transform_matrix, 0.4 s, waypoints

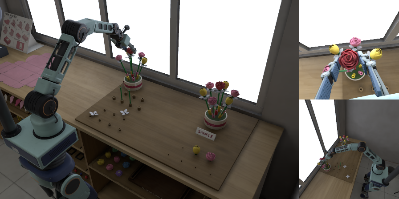R 806 112 303, 63 9 -77, 15 -99 1, 52. Base. Camera -507 -971 1152, 65 47 -60, 56 -83 -3
matrix: 0.760 0.146 0.633 0.806 0.118 -0.989 0.086 0.112 0.639 0.009 -0.770 0.303; gripper: 0.052
base: 0.000 0.000 0.000

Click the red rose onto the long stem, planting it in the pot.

matrix: 0.761 0.146 0.632 0.806 0.118 -0.989 0.086 0.113 0.638 0.009 -0.770 0.292; gripper: 0.046
